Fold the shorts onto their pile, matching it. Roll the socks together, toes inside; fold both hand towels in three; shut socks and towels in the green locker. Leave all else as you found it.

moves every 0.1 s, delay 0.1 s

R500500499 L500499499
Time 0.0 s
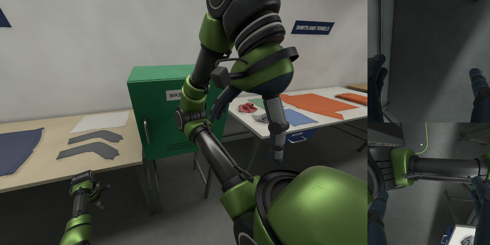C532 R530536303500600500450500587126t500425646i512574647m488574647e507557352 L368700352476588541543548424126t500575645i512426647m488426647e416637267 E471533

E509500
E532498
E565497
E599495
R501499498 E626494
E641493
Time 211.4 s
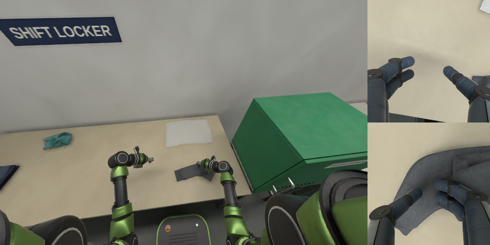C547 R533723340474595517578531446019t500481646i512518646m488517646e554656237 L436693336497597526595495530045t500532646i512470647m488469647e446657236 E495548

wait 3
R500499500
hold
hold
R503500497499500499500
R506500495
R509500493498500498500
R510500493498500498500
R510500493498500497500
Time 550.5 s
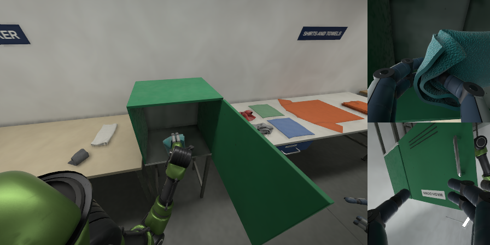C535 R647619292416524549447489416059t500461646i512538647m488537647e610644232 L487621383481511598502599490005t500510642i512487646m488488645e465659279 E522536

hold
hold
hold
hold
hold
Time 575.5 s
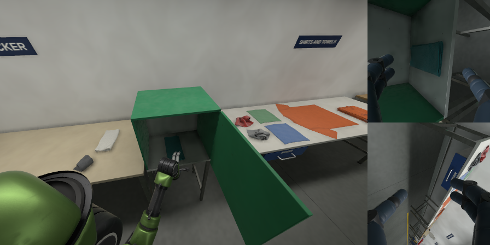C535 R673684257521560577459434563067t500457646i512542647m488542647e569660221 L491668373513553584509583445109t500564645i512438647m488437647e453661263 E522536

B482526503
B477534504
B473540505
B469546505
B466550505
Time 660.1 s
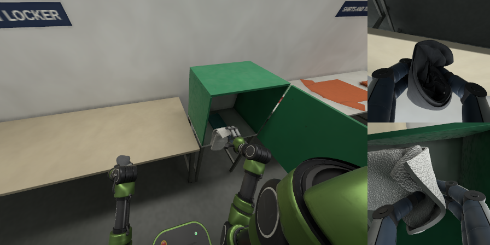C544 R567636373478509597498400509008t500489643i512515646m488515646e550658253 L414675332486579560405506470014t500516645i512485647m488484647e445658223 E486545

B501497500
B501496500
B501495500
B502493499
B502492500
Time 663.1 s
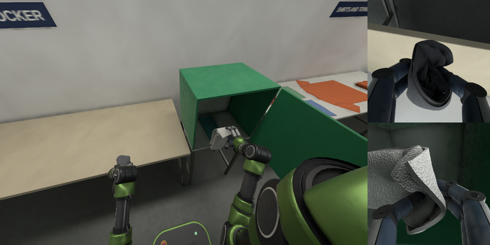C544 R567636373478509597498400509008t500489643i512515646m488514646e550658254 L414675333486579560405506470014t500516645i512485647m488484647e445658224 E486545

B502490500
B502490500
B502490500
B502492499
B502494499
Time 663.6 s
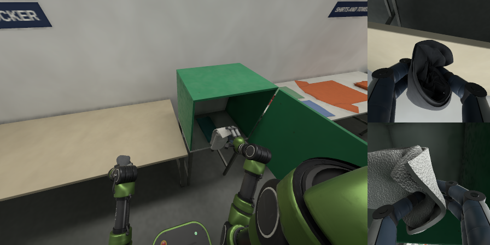C544 R567636373478509597498400509008t500489643i512515646m488514646e550658253 L414675333486579560405506470014t500516645i512485647m488484647e445658223 E486545

B502495500
B501496500
B500497500
hold
B501499500
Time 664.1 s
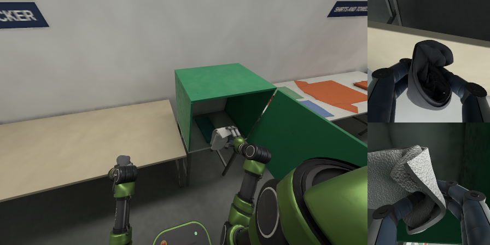C544 R567636373478509597498400509008t500489643i512515646m488514646e550658253 L414675332486579560405506470014t500516645i512485647m488484647e445658223 E486545

B501498500
B501496500
B501494500
B502493500
B502492499
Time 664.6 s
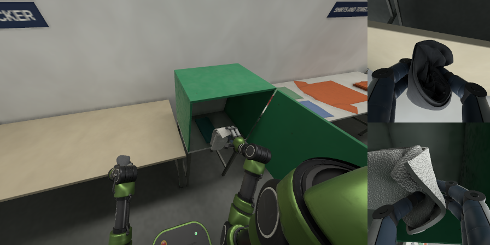C544 R567636373478509597498400509008t500489643i512515646m488514646e551658253 L414675333486579560405506470014t500516645i512485647m488484647e446658223 E486545

B502491499
B502490499
B503490500
B503490500
B503489500
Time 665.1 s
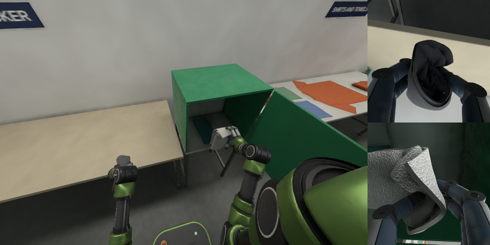C544 R567636373478509597498400509008t500489643i512515646m488515646e550658254 L414675333486579560405506470014t500516645i512485647m488484647e445658224 E486545

B502489499
B502490499
B502492500
B502492500
B502493500
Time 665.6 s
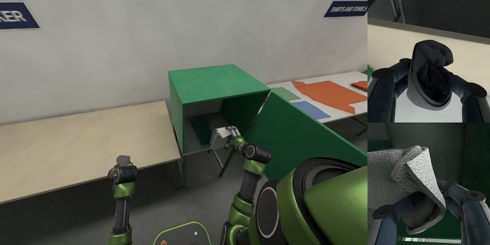C544 R567636373478509597498400509008t500489643i512515646m488515646e550658253 L414674333486579560405506470014t500516645i512485647m488484647e445658223 E486545

B502495500
B501497500
B500498499
hold
B501498500
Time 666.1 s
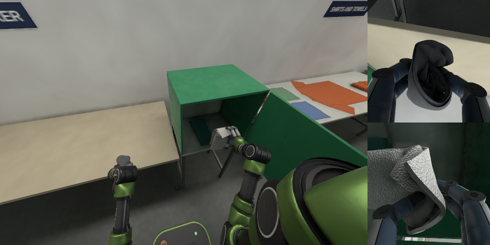C544 R567636373478509597498400509008t500489643i512515646m488515646e550658253 L414675332486579560405506470014t500516645i512485647m488484647e445658223 E486545

B501497500
B501496500
B501495500
B502493500
B502491500
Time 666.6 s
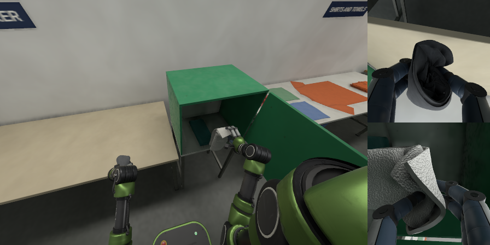C544 R567636373478509597498400509008t500489643i512515646m488515646e551658253 L414675333486579560405506470014t500516645i512485647m488484647e446658223 E486545

B502491499
B503490499
B503490499
B503489500
B502490500
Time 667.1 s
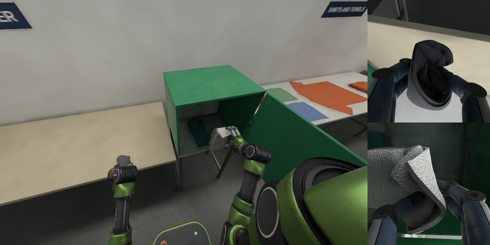C544 R567636373478509597498400509008t500489643i512515646m488515646e550658253 L414675333486579560405506470014t500516645i512485647m488484647e446658223 E486545

B502490500
B502490499
B503491499
B502492500
B502493500
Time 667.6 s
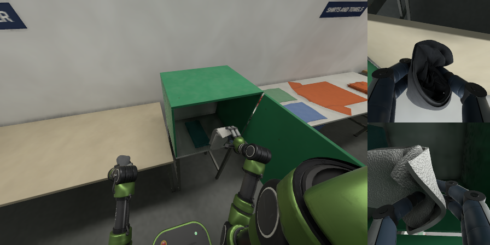C544 R567636373478509597498400509008t500489643i512515646m488515646e550658254 L414674333486579560405506470014t500516645i512485647m488484647e445658224 E486545

B501494500
hold
B500498500
hold
B501498500
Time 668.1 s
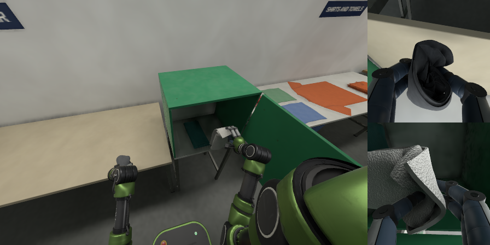C544 R567636373478509597498400509008t500489643i512515646m488515646e550658253 L414675333486579560405506470014t500516645i512485647m488484647e445658223 E486545

B501498500
B501496500
B501494500
B502493499
B502492499
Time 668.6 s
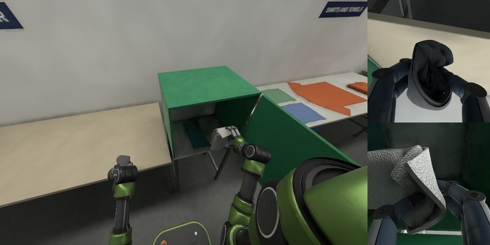C544 R567636373478509597498400509008t500489643i512515646m488515646e551658253 L414675333486579560405506470014t500516645i512485647m488484647e446658224 E486545

B502491499
B503490500
B503490500
B503489500
B502489499
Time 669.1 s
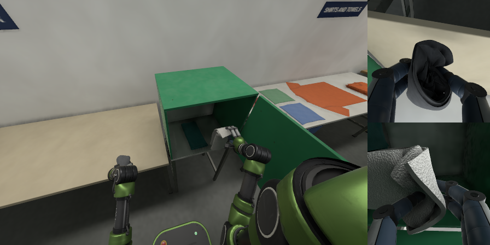C544 R567636373478509597498400509008t500489643i512515646m488515646e551658253 L414675333486579560405506470014t500516645i512485647m488484647e446658223 E486545

B503490499
B502491500
B502491500
B502492500
B502493499
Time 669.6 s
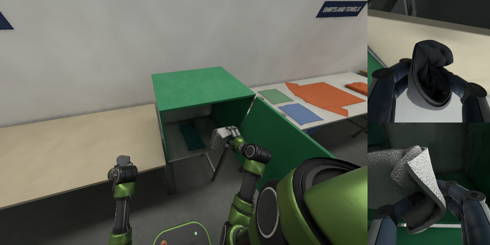C544 R567636373478509597498400509008t500489643i512515646m488515646e550658253 L414675333486579560405506470014t500516645i512485647m488484647e445658223 E486545

B502494500
B501496500
B501498500
B500499499
B500497500
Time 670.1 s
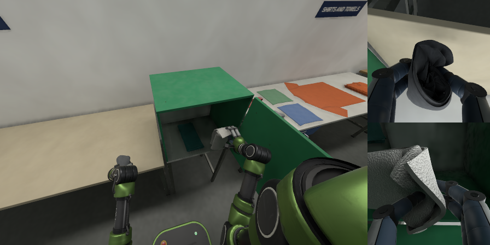C544 R567636373478509597498400509008t500489643i512515646m488515646e550658253 L414675332486579560405506470014t500516645i512485647m488484647e445658223 E486545

B501496500
hold
hold
hold
hold
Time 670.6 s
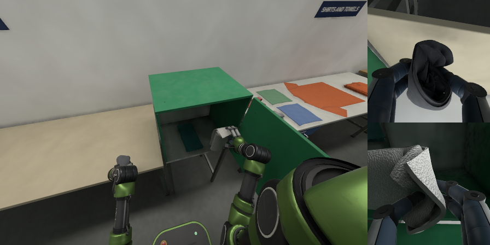C544 R567636373478509597498400509008t500489643i512515646m488515646e549658253 L414675332486579560405506470014t500516645i512485647m488484647e444658223 E486545

hold
hold
hold
hold
hold
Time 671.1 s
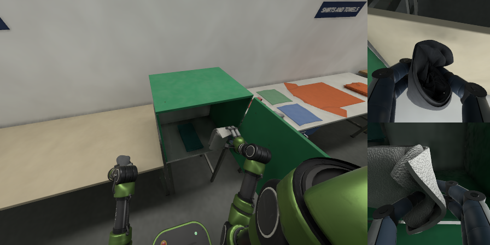C544 R567636373478509597498400509008t500489643i512515646m488515646e550658253 L414675333486579560405506470014t500516645i512485647m488484647e445658223 E486545

E494498
E479492
E466487
E467487
hold
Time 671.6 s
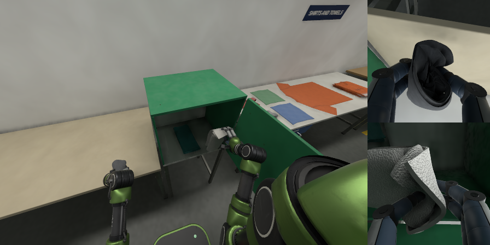C542 R555636378470509595497400509008t500489643i512515646m488515646e548659257 L406675325481579558408506462014t500516645i512485647m488484647e446659218 E481543

hold
hold
hold
hold
hold
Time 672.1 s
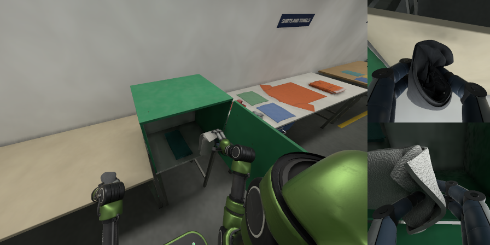C541 R547637380465509593497400509008t500489643i512515646m488515646e547659259 L401676319478579557410506457014t500516645i512485647m488484647e447659215 E478542

hold
hold
hold
hold
hold
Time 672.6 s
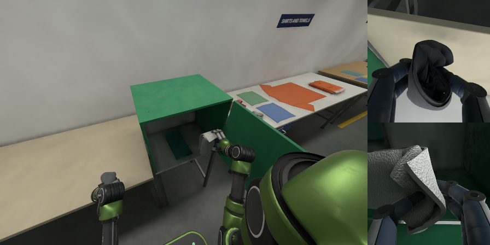C541 R547637380465509593497400509008t500489643i512515646m488515646e547659259 L401676319478579557410506457014t500516645i512485647m488484647e447659215 E478542

hold
hold
hold
hold
hold
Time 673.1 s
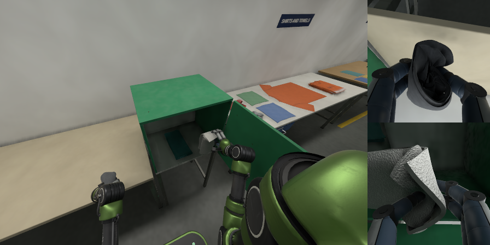C541 R547637380465509593497400509008t500489643i512515646m488515646e547659259 L401676319478579557410506457014t500516645i512485647m488484647e447659215 E478542

hold
hold
hold
hold
hold
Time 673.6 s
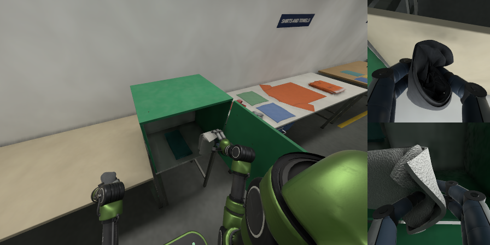C541 R547637380465509593497400509008t500489643i512515646m488515646e547659259 L401676319478579557410506457014t500516645i512485647m488484647e447659215 E478542

hold
hold
hold
hold
hold
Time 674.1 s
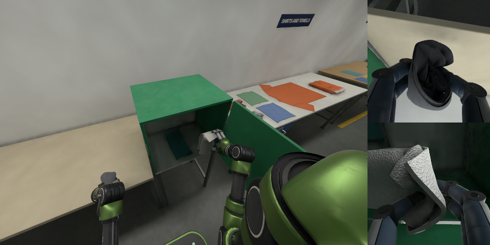C541 R547637380465509593497400509008t500489643i512515646m488515646e547659259 L401676319478579557410506457014t500516645i512485647m488484647e447659215 E478542

hold
hold
hold
hold
hold
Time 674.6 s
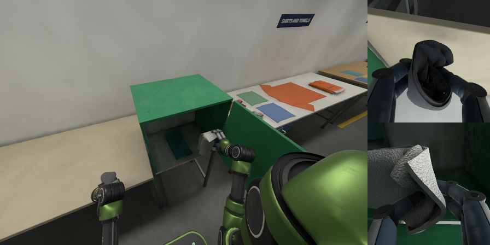C541 R547637380465509593497400509008t500489643i512515646m488515646e547659259 L401676319478579557410506457014t500516645i512485647m488484647e447659215 E478542

hold
hold
hold
hold
hold
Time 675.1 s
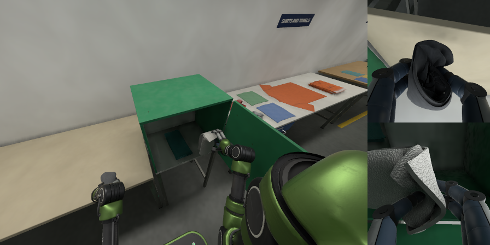C541 R547637380465509593497400509008t500489643i512515646m488515646e547659259 L401676319478579557410506457014t500516645i512485647m488484647e447659215 E478542

hold
hold
hold
hold
hold
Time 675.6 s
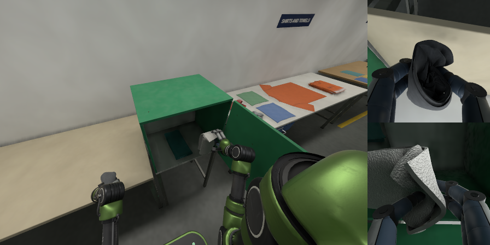C541 R547637380465509593497400509008t500489643i512515646m488515646e547659259 L401676319478579557410506457014t500516645i512485647m488484647e447659215 E478542

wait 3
R495500513
R491500527
R487500539
R485501542
R485501542
R485500541499499500500
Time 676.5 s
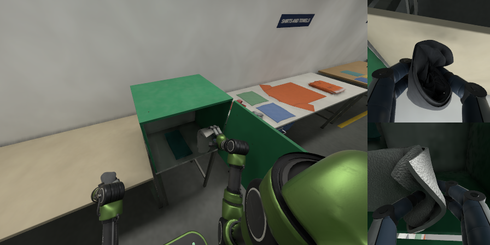C541 R542637393465509593497400509008t500489643i512515646m488515646e549659271 L401676319478579557410506457014t500516645i512485647m488484647e447659215 E478542

R486500541
R486500541
R486501541
R485501540
R484501539
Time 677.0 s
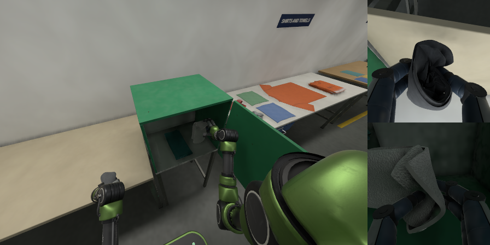C541 R536638410464510593497401510008t500489643i512515646m488515646e549656286 L401676319478579557410506457014t500516645i512485647m488484647e447659215 E478542

R484501538
R484502537
R484502536499500499500
R484503535
R484503535
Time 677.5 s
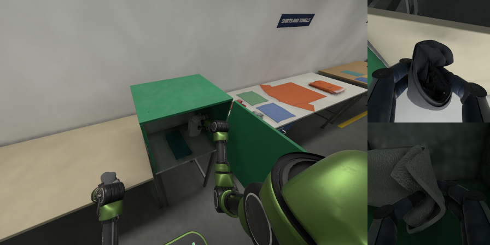C541 R530639427464511593496401510008t500489643i512515646m488515646e548651300 L401676319478579557410506457014t500516645i512485647m488484647e447659214 E478542

R484503535
R484502534
R485503531
R488504525499500500500
R492507515
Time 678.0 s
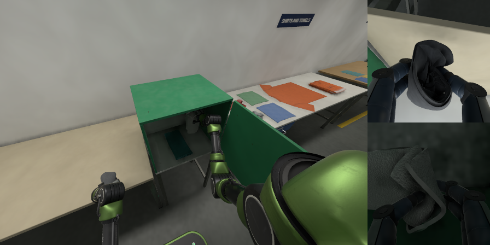C541 R523641441464511593496401511008t500489643i512515646m488515646e546646311 L401676319478579557410506457014t500516645i512485647m488484647e447659214 E478542

R497508504
R502510494499500499500
R505511487
R507512483
R508514481499500500500
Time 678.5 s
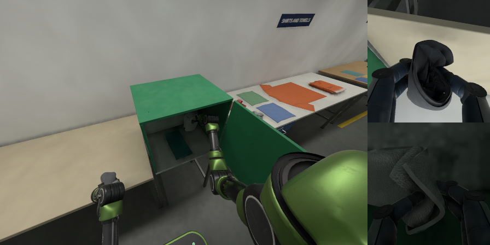C541 R523645442464513592495401512008t500489643i512515646m488515646e546647309 L401676319478579557410506457014t500516645i512485647m488484647e447659214 E478542

R508514480
R509514479499500500500
R510513477
R511513476499499500500
R511514475
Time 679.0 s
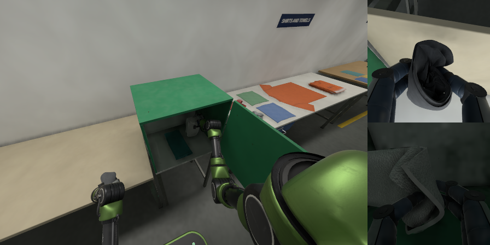C541 R526652434464514592495401513008t500489643i512515646m488515646e547651301 L401676319478579557410506457014t500516645i512485647m488484647e447659214 E478542

R510514475
R510514475500499500500
R510515475
R510516476499499499500
R510518477
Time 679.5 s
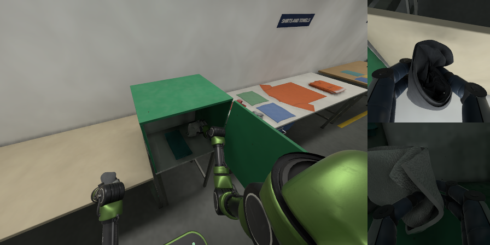C541 R531658424463515591495401514008t500489643i512515646m488514646e549655291 L401676319478579557410506457014t500516645i512485647m488484647e447659214 E478542

R510519477
R510520478499500500500i500489496
R509520478499499500500
R509520478
R510520477499499499500
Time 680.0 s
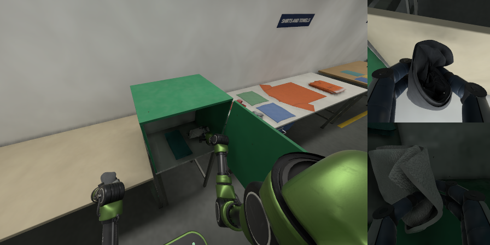C541 R535666415462517591494401516008t500489643i512514646m488514646e549657282 L401676319478579557410506457014t500516645i512485647m488484647e447659215 E478542

R510521477
R509521478
R509521478499500500500
R509522479
R509523479499499500500
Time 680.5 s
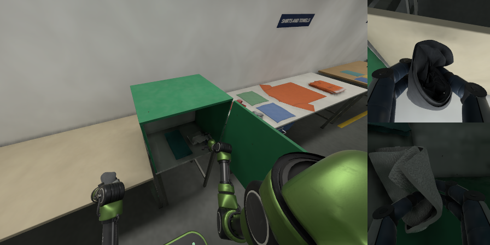C541 R539676406461518590493402517008t500489643i512514646m488514646e549659273 L401676319478579557410506457014t500516645i512485647m488484647e447659215 E478542

R509524480
R509524480499499499500
R508525480
R508524480
R508524481499500500500
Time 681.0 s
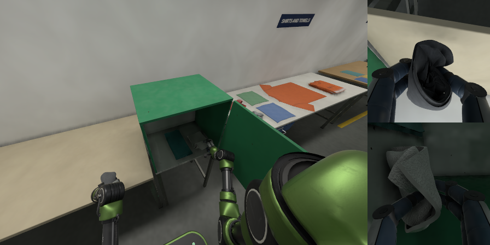C541 R543686398460520590492402518008t500489643i512514646m488514646e548659266 L401676319478579557410506457014t500516645i512485647m488484647e447659215 E478542

R507523482499499500500
R507521484
R506519486
R505517488
R504516489
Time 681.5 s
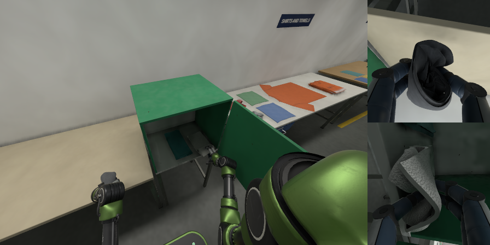C541 R545695392459521589492402519008t500489643i512514646m488514646e547659261 L401676319478579557410506457014t500516645i512485647m488484647e447659215 E478542

R504515489
R504515489
R504515489
R504514491
R503509493
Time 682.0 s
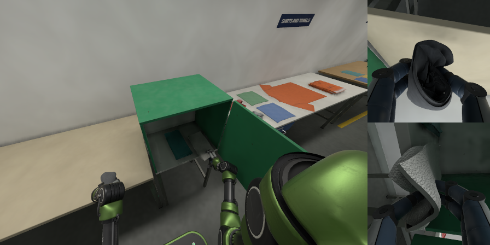C541 R547702387459521589492402519008t500489643i512514646m488514646e546659259 L401676319478579557410506457014t500516645i512485647m488484647e447659215 E478542

R502505496
hold
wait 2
R500500500
Ri500490496
R500501500t500507497i500493497m500492497
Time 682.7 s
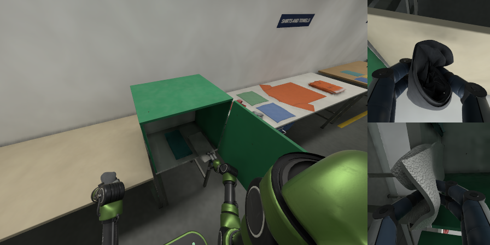C541 R548704387459521589492402519008t500489643i512514646m488514646e546659258 L401676319478579557410506457014t500516645i512485647m488484647e447659215 E478542

R499501500t500497500i500500499m500500499
R499501500t500491502i500505500m500505500
R499501500t500491502i500505500m500506500
R500501500t500488502i500510501m500510501
R500502500t500492501i500506501m500506501
